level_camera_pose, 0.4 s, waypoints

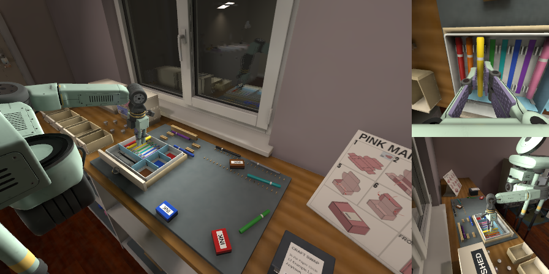R -318 498 751, -17 98 12, 78 21 -59, 13. Base. Camera 563, 0 54 84, 100 0 0
R420624438483598512578521441013 B500500500

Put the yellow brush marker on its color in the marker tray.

R420629438484598513577521440009
